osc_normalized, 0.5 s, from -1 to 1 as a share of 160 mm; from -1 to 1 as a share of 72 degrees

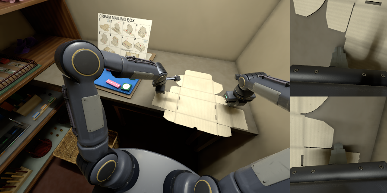R 521 -353 15, 21 -21 -96, 19 -95 25, 0. L 532 43 16, 42 -13 -90, -91 -14 -40, 0. Base. Head 16 52. Camera 44 18 546, 59 17 -79, 28 -96 0

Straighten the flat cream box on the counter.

[-0.155, 0.389, -0.005, 0.096, -0.002, 0.067, 1.00, -0.305, 0.400, 0.000, -0.003, 0.001, 0.048, 1.00, -0.002, 0.000, 0.000, 0.000, 0.000]
